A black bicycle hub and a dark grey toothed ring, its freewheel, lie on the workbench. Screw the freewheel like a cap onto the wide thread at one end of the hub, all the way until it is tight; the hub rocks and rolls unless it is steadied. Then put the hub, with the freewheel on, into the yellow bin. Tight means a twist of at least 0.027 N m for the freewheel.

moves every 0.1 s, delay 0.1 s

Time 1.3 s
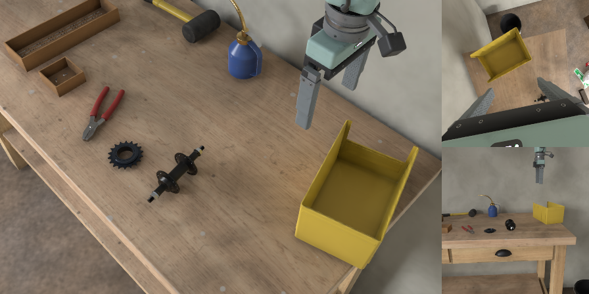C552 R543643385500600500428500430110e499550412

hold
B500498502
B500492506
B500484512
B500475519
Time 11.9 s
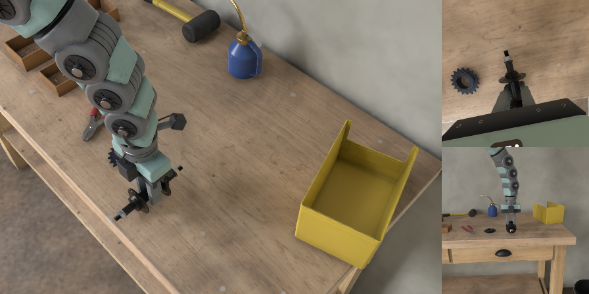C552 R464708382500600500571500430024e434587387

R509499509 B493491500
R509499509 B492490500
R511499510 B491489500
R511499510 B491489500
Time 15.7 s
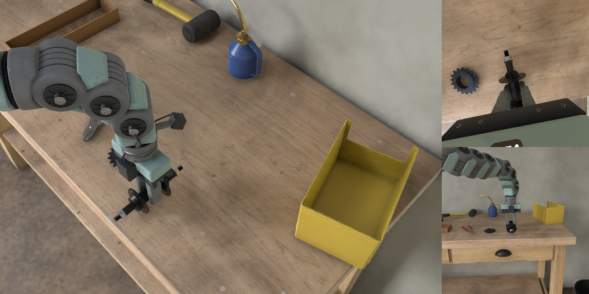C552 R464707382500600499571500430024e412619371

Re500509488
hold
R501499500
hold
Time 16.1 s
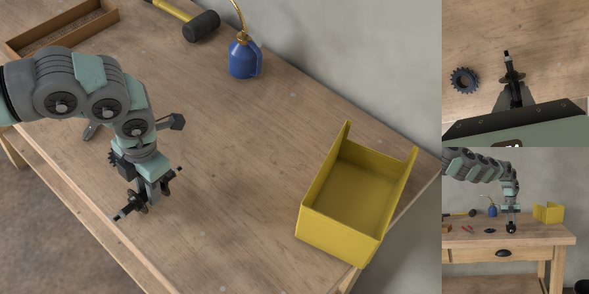C552 R463708382500600500571500430024e412623367

hold
hold
R497499497
R492500492500501500500
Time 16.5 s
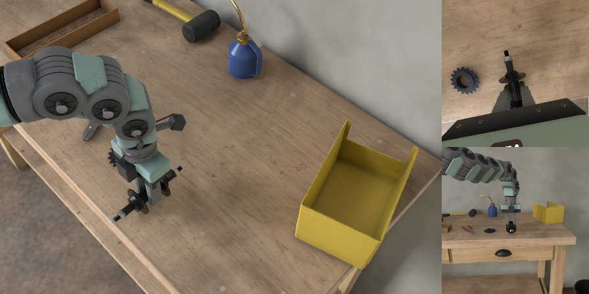C552 R464708382500600500571500430024e412622367

R485502485500502500500
R480504482
R481504484
R486505488501501501500
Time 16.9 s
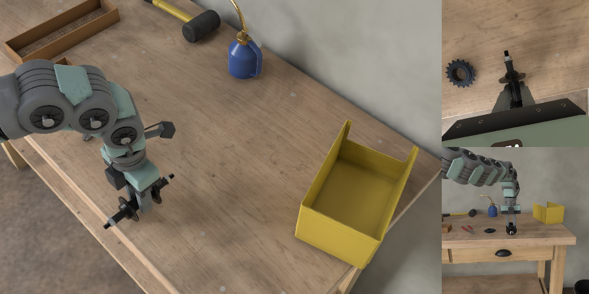C552 R458708377501600500570499429024e407625357

R493503494
R497502496
hold
R500500499499500500532
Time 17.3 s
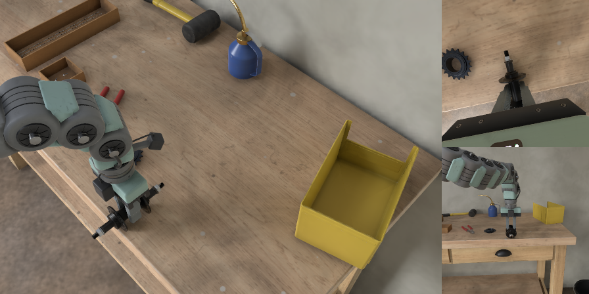C552 R454710373500600501569500428024e405627351

R500500500
hold
hold
hold
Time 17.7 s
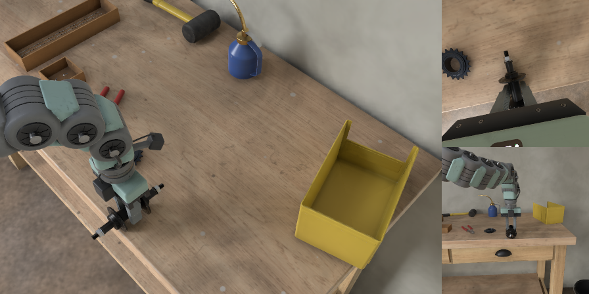C552 R454710373500600500569500428032e405627351

hold
hold
hold
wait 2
R500495500
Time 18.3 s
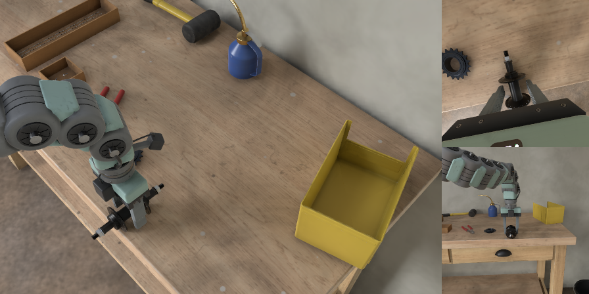C552 R454710373500600500569500428056e405627351

R500488500
R500478500
R500470501
R500466503
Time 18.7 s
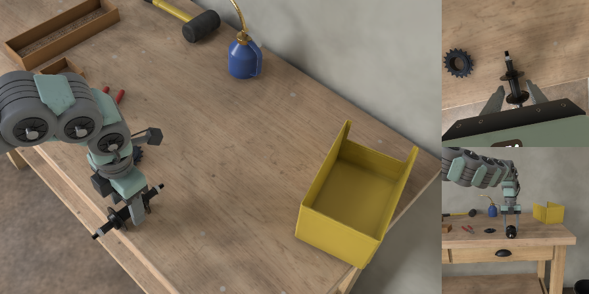C552 R454705373501600500569499428056e405624349

R499467508501500501540
R497475519501500501540
R494485528500500501540
R494495541500500501540
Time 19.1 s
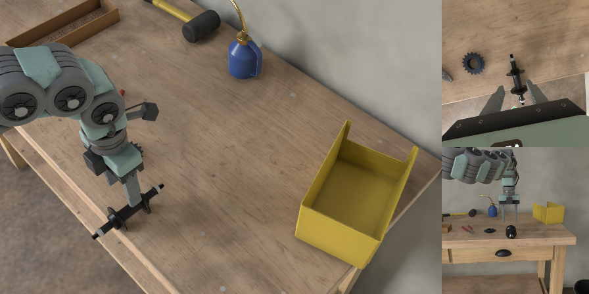C552 R453692376501600500569499428057e406618348

R493503547500500501532
R491511549
R490516546
R491519541
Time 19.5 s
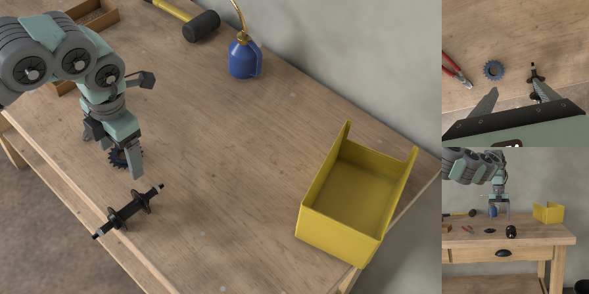C552 R450693395500600500569500428093e407620362

R494518534e496508528
R496515524e497505520
R498509515e498503511
R499504506e498502505
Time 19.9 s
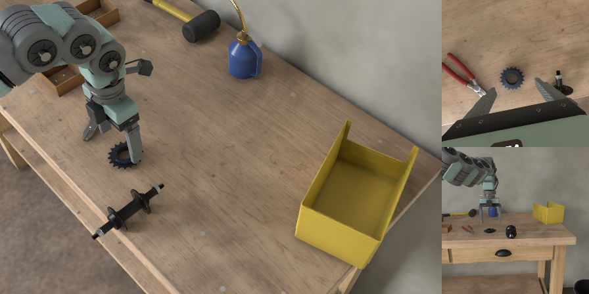C552 R447700410499600500569500428098e405624375

Re499499499
hold
hold
R500505500
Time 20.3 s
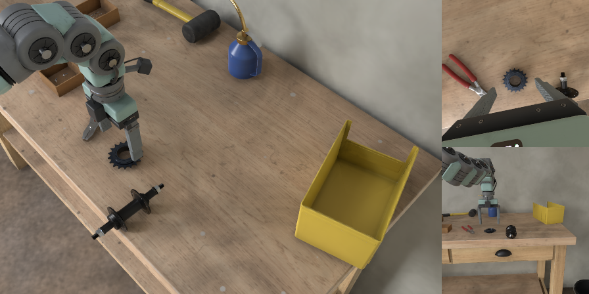C552 R447701412500600500569500428098e405624377

R500512499
R500518499
R500521500
R499521501
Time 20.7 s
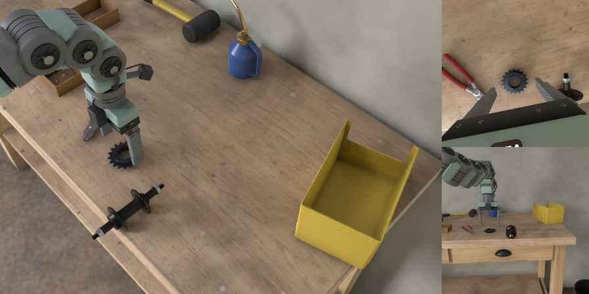C552 R447706411499600500569500428098e404626378

R499520500
R501514499
R501506501
R500502501
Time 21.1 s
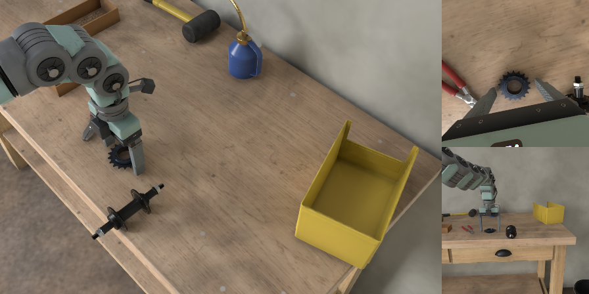C552 R446714411499600500569500428098e403630380

hold
hold
R500499500500500500460
R500499500500500500460
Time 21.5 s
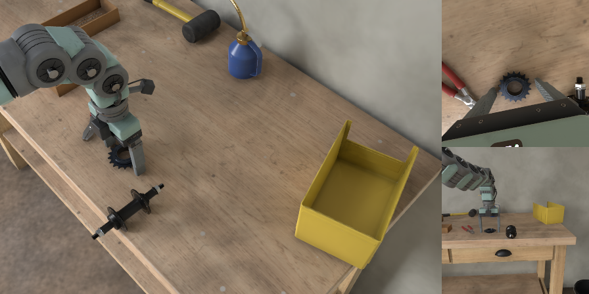C552 R446715411500600500569500428098e403631380

R500500500500500500460
hold
hold
R500500500500500500460
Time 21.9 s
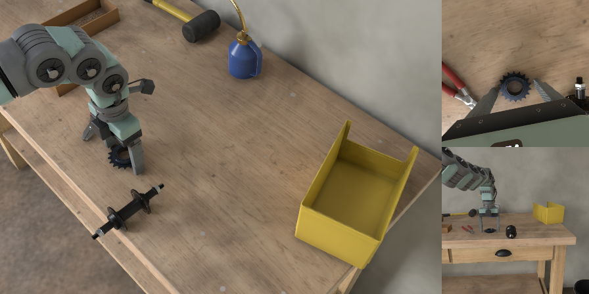C552 R446715411500600500569500428089e403630380

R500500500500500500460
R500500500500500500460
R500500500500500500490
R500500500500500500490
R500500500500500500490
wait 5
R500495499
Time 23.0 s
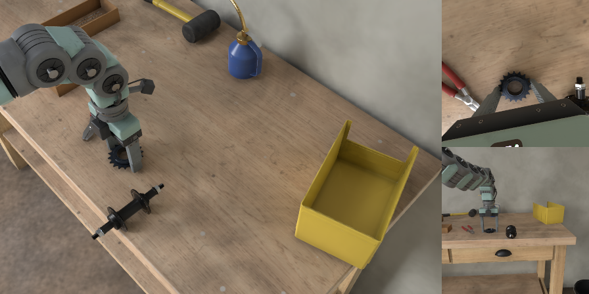C552 R446715411500600500569500428075e403631380

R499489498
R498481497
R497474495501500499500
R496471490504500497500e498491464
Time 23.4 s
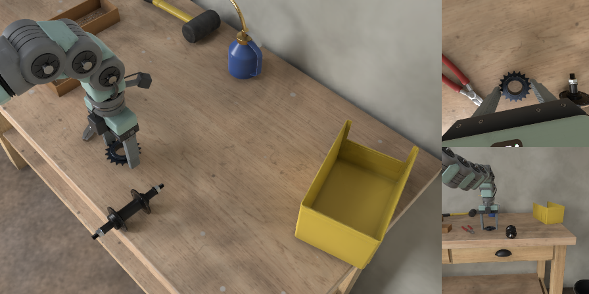C552 R446708411501600500569499428076e403629377

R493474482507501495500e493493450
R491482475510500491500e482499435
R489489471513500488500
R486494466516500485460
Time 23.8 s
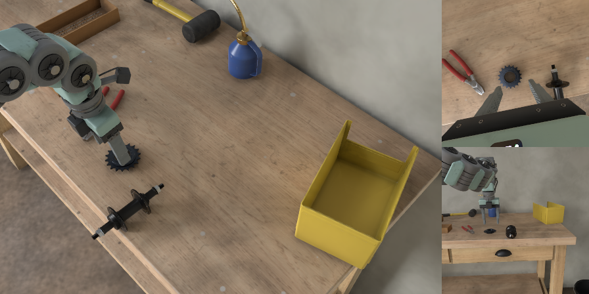C552 R443698402513599510569498428065e399627357

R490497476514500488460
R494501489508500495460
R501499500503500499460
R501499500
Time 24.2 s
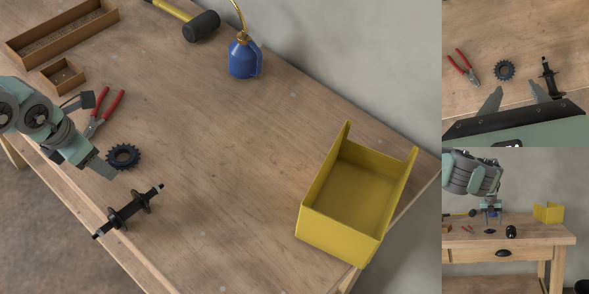C552 R440697394526593524569499428065e385628334

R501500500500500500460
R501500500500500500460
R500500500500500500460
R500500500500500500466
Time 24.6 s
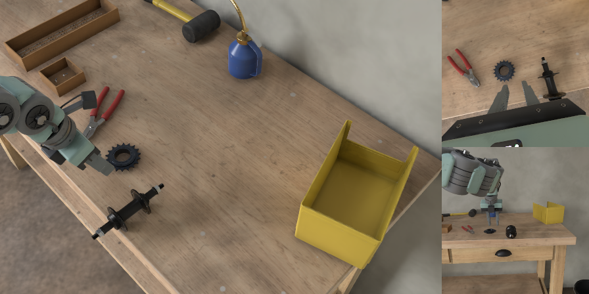C552 R440697394526593524569499428030e385629334

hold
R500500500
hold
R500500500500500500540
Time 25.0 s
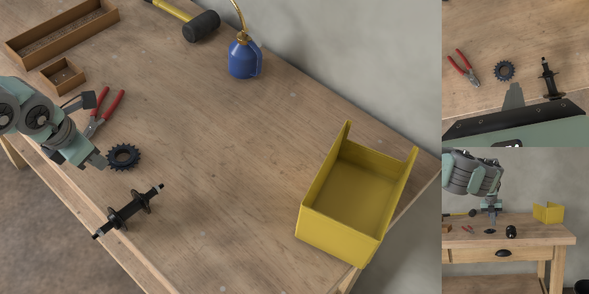C552 R440697394526593524569499428000e385629334

R502501503498500502540
R504502508496500504540
R507504516493500508540
R508507522490500511540
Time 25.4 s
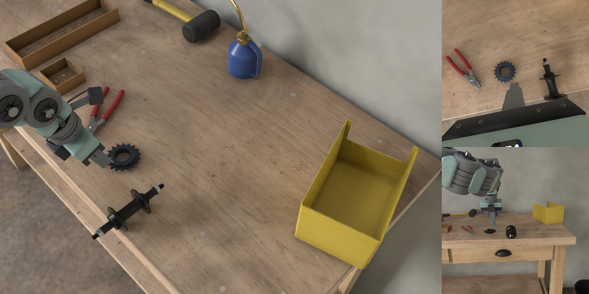C552 R441698396522595520569500428002e388629337

R510506527488500512540
R508506526487500513540
R506504521489500510540
R503502515493500506540
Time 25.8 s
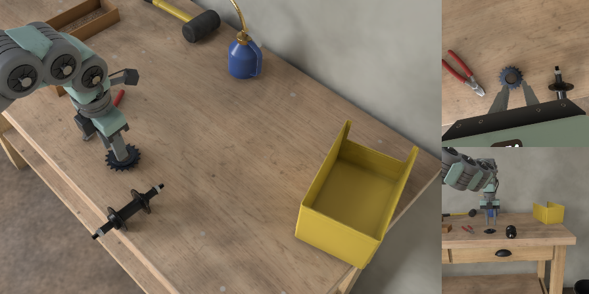C552 R445701407504600505569501428038e401627362

R500501506496500503540
R500500502498500501540
R500500499499500500538
hold
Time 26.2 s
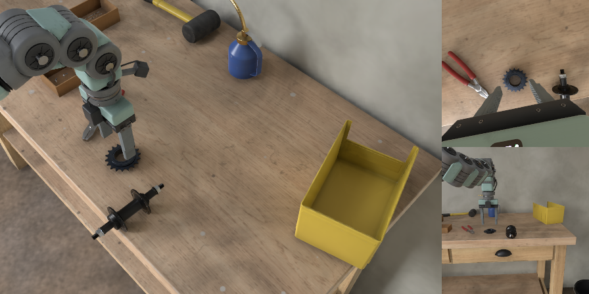C552 R445701410500600500569501428074e404625373

hold
R500500500
R500501500
R500505500
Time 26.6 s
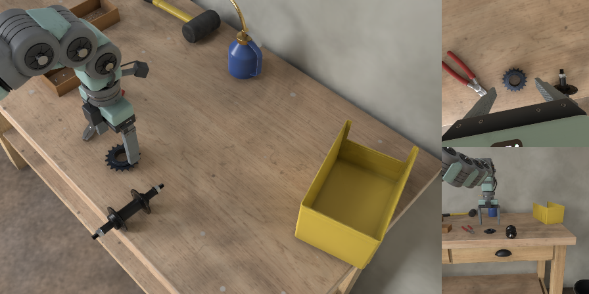C552 R445701409500600500569500428098e404625373

R500510500
R500516500
R500521501
R500523500
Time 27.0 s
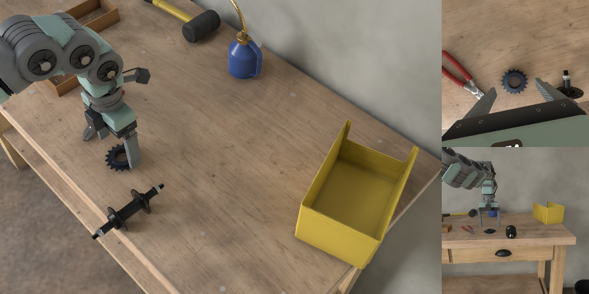C552 R445707410499600500569500428098e404627375

R500521500
R500514501
R500508501500500499500
hold
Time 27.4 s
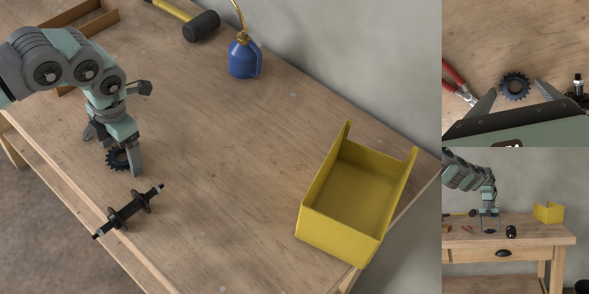C552 R445714410499600500569501428098e402631377

hold
R500500499
R500500499500500500460
R500500499500500500460
R500500500500500500460
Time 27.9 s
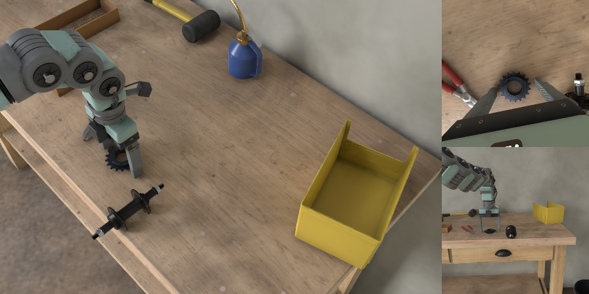C552 R445715410500600500569500428098e402631377

hold
R500500500500500500460
R500500500500500500460
R500500500500500500490
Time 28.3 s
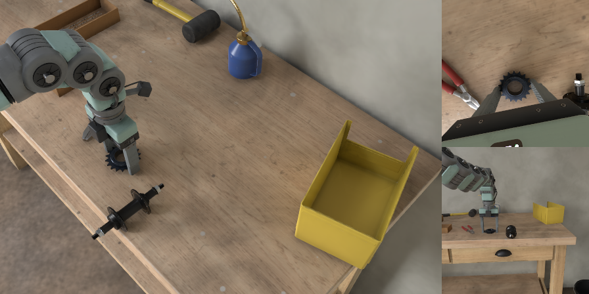C552 R445715410500600500569500428075e402631377

R500500500500500500490
R500500500500500500490
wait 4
R500495499
R499489498
R498481497
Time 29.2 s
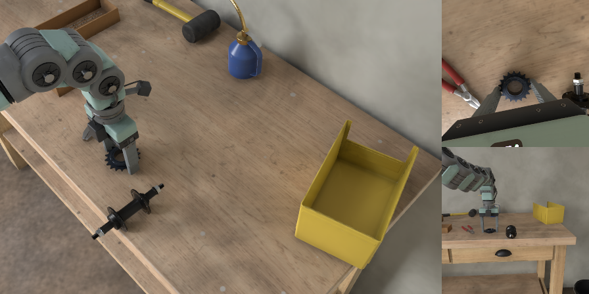C552 R445713409500600500569500428075e402631377

R497474498501500499500
R496471492503500497500e499488471
R494472485506500494500
R492479476510500490500
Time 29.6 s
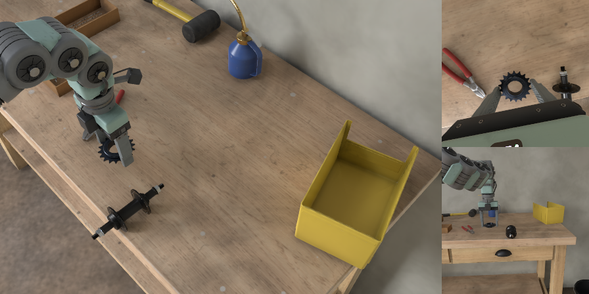C552 R444702407505600503569499428075e402628368

R490487471514500487500
R488494466517500485500
R487496463520500482500
R485497462521499481500
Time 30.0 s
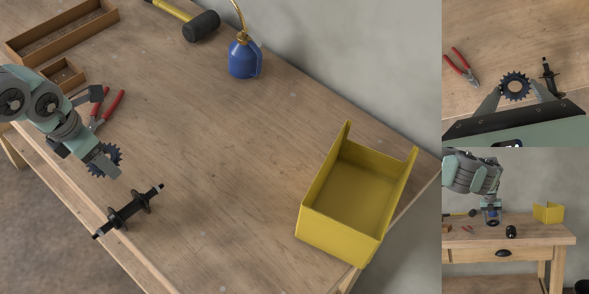C552 R440697394526594522569498428075e389627339

R485497464521499480500e418514440
R488496466521499480500e416524458
R491498471519500481500e428526474
R497501475515501483500e445525487
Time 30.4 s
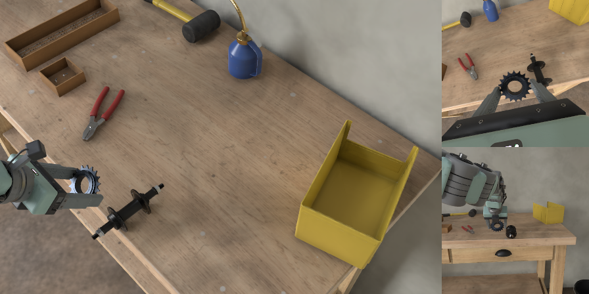C552 R433696379548574548570501429075e357633313

R499504476512501485500e456528496
R500505474512501486500e460535506
R502509474513502486500e465545520
R503511478513502485500e476547531
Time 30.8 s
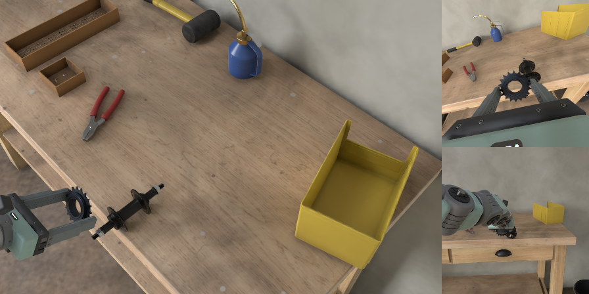C552 R433698369561551560570501428075e337646311

R503512481513501485500e491542533
R503512483512500486500e504533528
R503511484511500487500e515526518
R503512485509499488500e522519508
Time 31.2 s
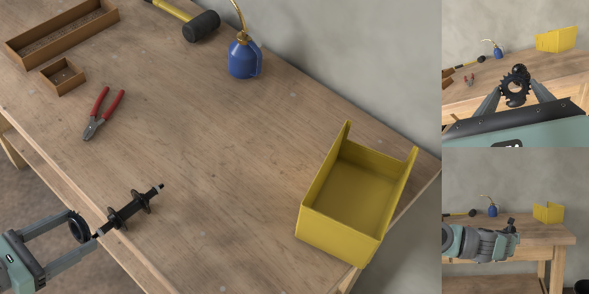C552 R434703361571523567569501427075e332664324

R502511486509499489500e527513498
R502509488508499492500
R501508491505499495500
R501505495502499497500
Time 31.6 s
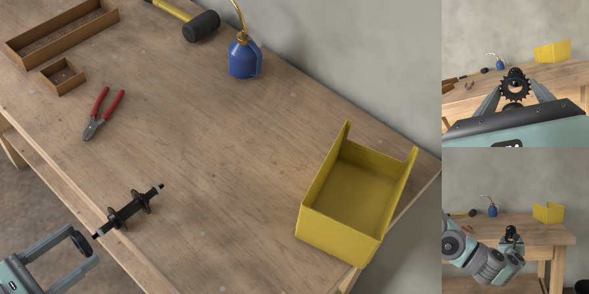C552 R435707355573502569569500427075e342671325

hold
hold
hold
hold
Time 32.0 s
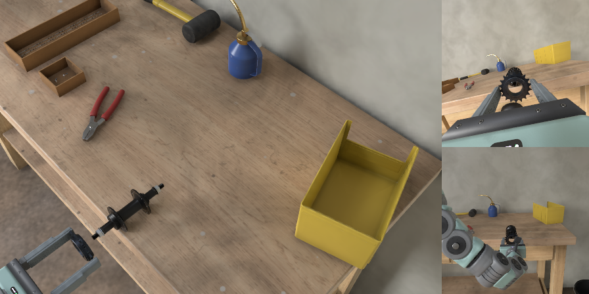C552 R435708355572500569569500428075e346671322

R502500502
R505499505
R509499509
R513499513
R517499515
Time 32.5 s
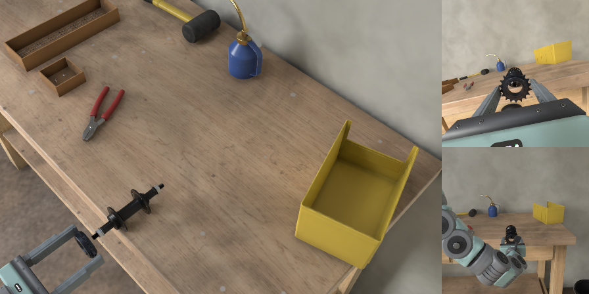C552 R437708357572500569569500428075e347671324

R518499516
R515500514
R511501511
R507500507
